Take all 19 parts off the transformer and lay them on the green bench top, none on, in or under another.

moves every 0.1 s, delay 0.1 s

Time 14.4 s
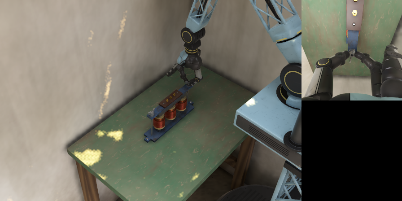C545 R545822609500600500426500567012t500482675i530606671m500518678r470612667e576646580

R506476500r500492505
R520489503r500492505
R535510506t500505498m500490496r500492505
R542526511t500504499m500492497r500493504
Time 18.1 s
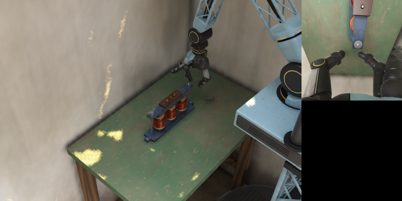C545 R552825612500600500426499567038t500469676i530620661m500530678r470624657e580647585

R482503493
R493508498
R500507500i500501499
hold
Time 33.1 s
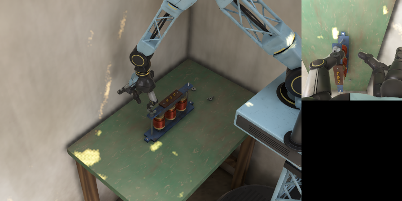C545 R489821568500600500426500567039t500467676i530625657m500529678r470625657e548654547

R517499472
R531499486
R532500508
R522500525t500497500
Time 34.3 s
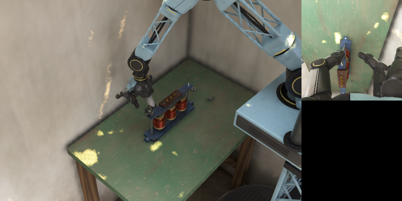C545 R489821561500600500426500567037t500468676i530625657m500529678r470625657e547654543

R529500511
R520500524
R513501518
R509502500
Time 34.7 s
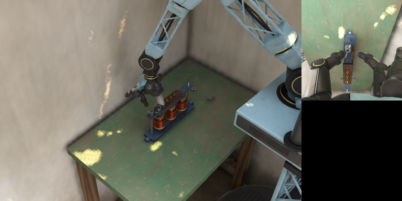C545 R500821565500600500426500567037t500468676i530625657m500529678r470625657e551650545

R502504485
R495505480
R494504487
hold
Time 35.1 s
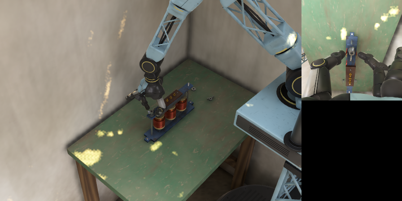C545 R500823559500600500426500567037t500468676i530625657m500529678r470625657e550651542

R501500500
R501500500
hold
hold
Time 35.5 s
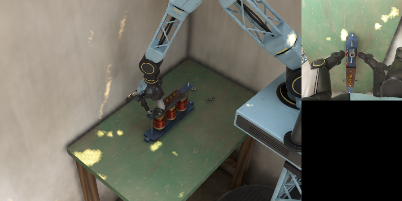C545 R500823559500600500426500567037t500468676i530625657m500529678r470625657e550651542

Rt500504500m500497500
Rt500507500m500494500
Rt500510500m500491500
Rt500511500m500489500
Rt500502500m500499500
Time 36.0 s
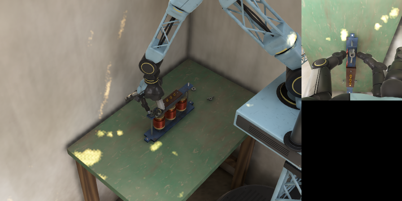C545 R500823559500600500426500567026t500474676i530625657m500524678r470625657e550651542

Rt500504499i500497502m500495499r500497502
Rt500506498i500493506m500491497r500493506
Rt500508497i500493506m500487496r500493506
Rt500506498i500492506m500491497r500492506
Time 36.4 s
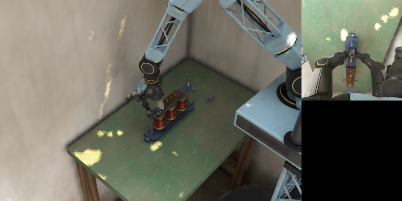C545 R500823559500600500426500567015t500480675i530622659m500518678r470622659e550651542

Ri500492506m500491497r500492506
R501498500i500492506r500492506
R501496500i500492505r500492505
R500488499i500492505r500492505
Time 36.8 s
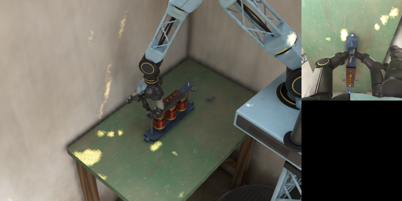C545 R500822559500600500426500567013t500481675i530611667m500517677r470611668e550650542

R498477498i500492505r500492505
R492479490i500492505r500492505
R484497476i500492504r500493504
R478518464
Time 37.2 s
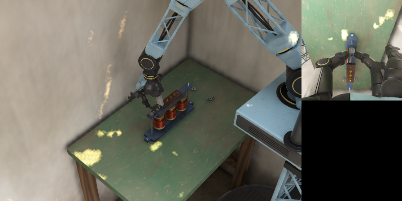C545 R498815557500600500426500567012t500481675i530602673m500517677r470602674e552647538

R478529460t500505498i500496502m500490496
R483533463i500497501r500498501
R489536466t500506498
R493540469
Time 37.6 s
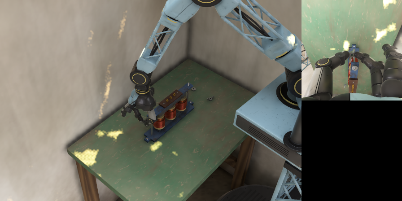C545 R490825543500600500426500567012t500481675i530597676m500517677r470598675e544655531

R495543472
R498546478
R500548484
R501547489
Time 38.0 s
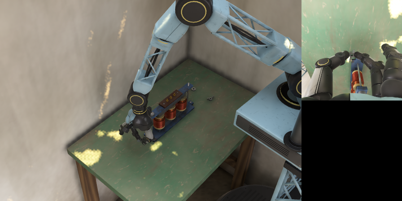C545 R488845531501600500426500567012t500481675i530595676m500517677r470597676e531672523

R501542494
R502532498
R501521500
R501510501
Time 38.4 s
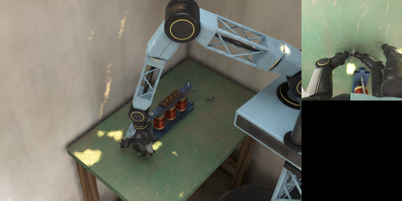C545 R488860528500600500426500567012t500481675i530595676m500517677r470597676e526682523

R500504501500500500500
hold
R500499500
hold
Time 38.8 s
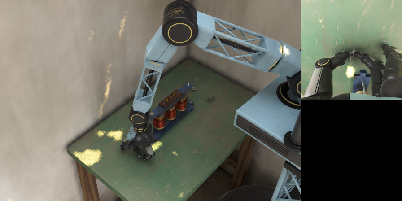C545 R488863528500600500426500567012t500481675i530595676m500517677r470597676e524685523

hold
R500501500t500504499m500492498
Rt500501499m500497499
Rt500499500m500501500
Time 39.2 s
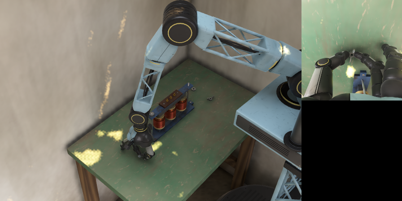C545 R488863528500600500426500567013t500481675i530595676m500517678r470597676e524685523

hold
R500497500t500499500m500501500
R500493500t500499500
R500481500t500497500m500503500
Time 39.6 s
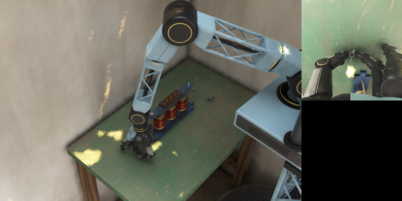C545 R488863528500600500426500567016t500480675i530595676m500519678r470597676e524685523

R501469501t500493500i500510495m500507500r500509495
R503458506t500490500i500517491m500510500r500516491
R505454512i500517490r500516490
R507455520i500516489r500513491
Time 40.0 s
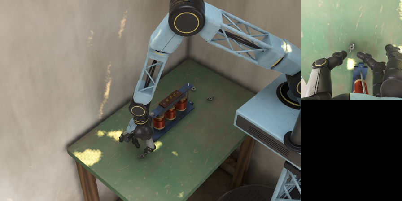C545 R489849530500600500426500567030t500473675i530607670m500526678r470609669e529675523

R510459526i500513490r500507495
R512463532i500510493r500507494
R514467536t500499501i500506495
R514471539i500503497r500508493
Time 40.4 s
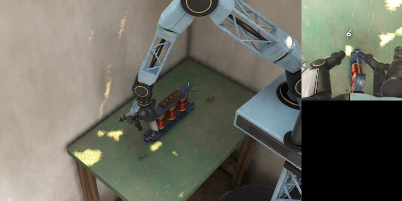C545 R493831543500600500426500567037t500469675i530624658m500529678r470618663e542658532

R515476540i500501499
R514484537i500505496
R511493530i500505496
R507503517
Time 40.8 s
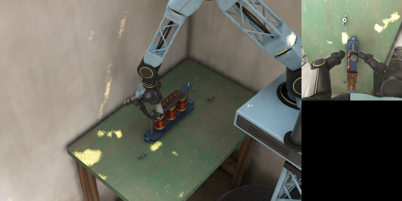C545 R499824558500600500426500567037t500468676i530624657m500529678r470624657e548652542

R502508506
R501507500
hold
hold
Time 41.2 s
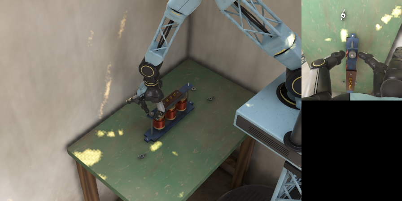C545 R500827559500600500426500567037t500468676i530623658m500529678r470624657e547653543

R500500500
Rt500502500m500499501
Rt500506500m500496501
Rt500509500m500492500
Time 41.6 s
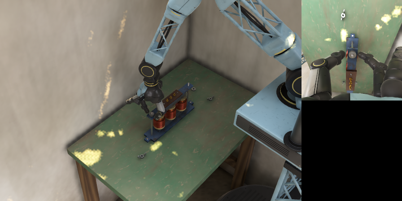C545 R500827559500600500426500567036t500469676i530623658m500529678r470624657e547654543

Rt500511500m500489500
Rt500502499m500498499
Rt500501499i500500499m500495498r500498502
Rt500501498i500497502m500493497r500494505
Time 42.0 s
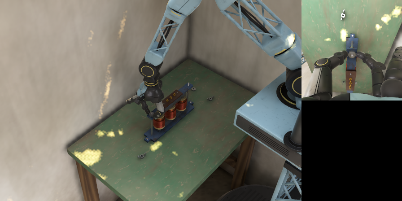C545 R500826559500600500426500567025t500476676i530623658m500524679r470624657e547653543

R500499500t500504498i500496503m500491497
R500498500t500504499i500498501r500495504
R501497500i500501499m500493498r500494504
R501496500r500494505
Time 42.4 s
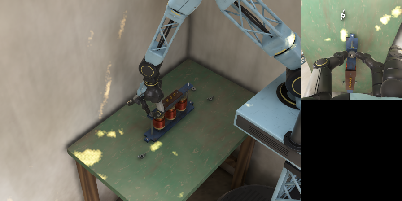C545 R500826559500600500426500567020t500478675i530614666m500521677r470618662e547653543

R501493500t500504499i500502498m500492498r500492505
R500489500t500505499i500501499m500491498r500493505
R500478500t500506498i500501500m500489497
R498471498t500507498i500501499m500488496r500493504
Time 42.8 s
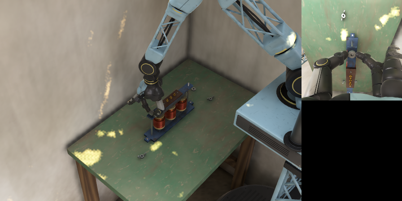C545 R500821559500600500426500567019t500478675i530610669m500521678r470609669e550650542

R485482488t500508497i500500499m500487495
R470502478i500496502m500486495r500493504
R460520474i500492505r500493504
R461528478i500492505r500493504
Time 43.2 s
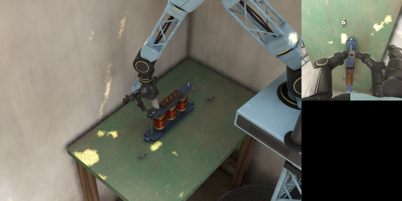C545 R490820552501600500426500567019t500478675i530608670m500520677r470601673e547652536

R467534484i500492505
R470539488
R474544492
R480548496
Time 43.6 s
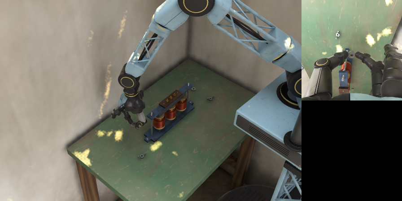C545 R477835547501600500426501567019t500478675i530600674m500520677r470597676e535667533

R487550500
R492550502
R495546502
R499539502
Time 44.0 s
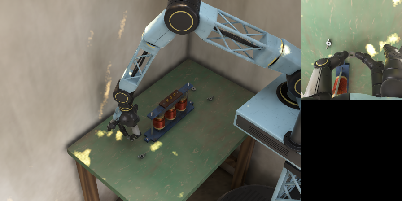C545 R472855547502600500426501567019t500478675i530600675m500520677r470597676e526685534

R500526502
R501516501
R500506500
R501502500500500501500t500506498i500499500m500491497r500499500
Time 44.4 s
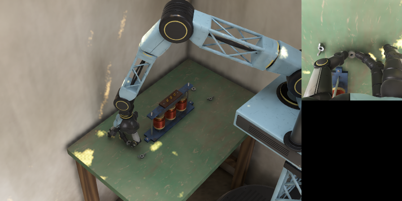C545 R472863547501600500426501567019t500478675i530600675m500520677r470597676e523691535

Rt500503500i500500499m500495499
Ri500501499r500502498
R500500500t500503499i500501499m500496499
Rt500501499i500500501m500498499r500501500
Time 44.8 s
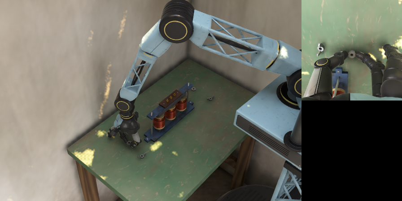C545 R472863547500600500426500567020t500478676i530600674m500521678r470596675e523691536

R500501500t500500499i500499501m500500499r500499501
hold
Rt500499500m500501500
R500497500
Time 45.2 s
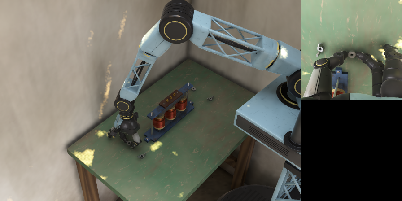C545 R472863547500600500426500567022t500477675i530599675m500522678r470597676e523691536

R500493500t500497500m500503500
R500484500t500493500i500509495m500507500r500509495
R501477500t500493500i500515491m500506500r500517490
R500474500i500516490r500519488
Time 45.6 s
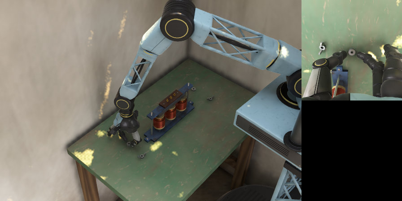C545 R472858547500600500426500567033t500472675i530606671m500528678r470604672e525686535

R500477500t500497500i500513490r500518488
R500486500i500511491m500501500r500512491
Ri500509492r500508494
Ri500507495r500503497
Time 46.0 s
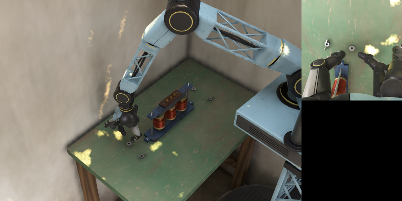C545 R472852547500600500426500567037t500469675i530621660m500529678r470621660e527681535

Rr500505496
Rt500499501r500503497
Rt500491504i500495504m500509503r500498501
Rt500471507i500485512m500523505r500486511
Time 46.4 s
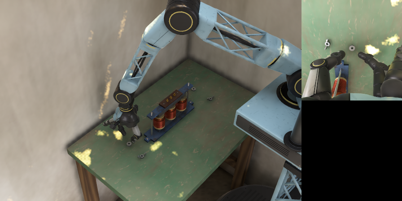C545 R472852547500600500426500567038t500468676i530624657m500530678r470624658e527681535

Rt500451503i500476516m500545503r500475516
Rt500448497i500474516m500547499r500473516
Rt500465495i500480511m500534496r500479511
Ri500488505m500520495
